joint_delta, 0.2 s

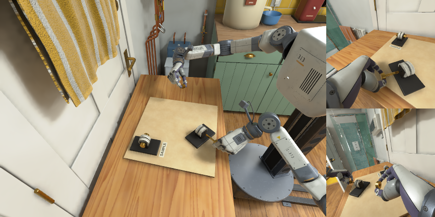R joints 35 55 -31 84 133 -61 -23, 555 -239 150, -21 82 -53, 83 44 34, 11, tips 15 29 124, 16 65 125, 7 45 62, -10 43 56, -22 42 51. L joints 27 32 -47 131 8 -91 95, 486 79 63, 24 -45 -86, -89 -46 0, 9, tips 15 -30 124, 15 -63 125, 6 -45 63, -10 -43 56, -22 -42 51. Torso joints 658. Camera 779 467 730, -11 -69 -71, -98 20 -4

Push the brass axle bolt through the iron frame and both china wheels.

R500500500500500500500489t501508498i501493498m500500500r500500500l500500500 L502490497498490487506491t502475491i504522491m500500500r500500500l500500500
